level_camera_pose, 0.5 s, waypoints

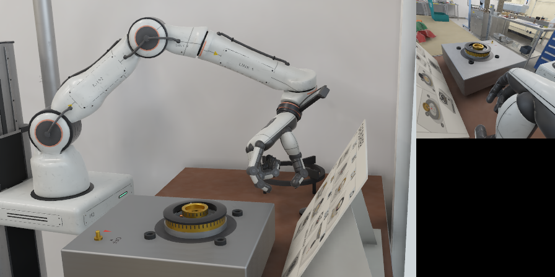R 159 421 1181, 16 90 -40, -92 -1 -40, 34, tips 22 28 162, 22 105 163, 9 62 105, -14 57 94, -30 55 85. Base. Camera 514, -1 24 97, 100 4 0
R540605545516590460408499460034t500500500i500500500m500500500r500500500l500500500 B500500500

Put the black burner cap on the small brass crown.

R559618556519590461411500455034
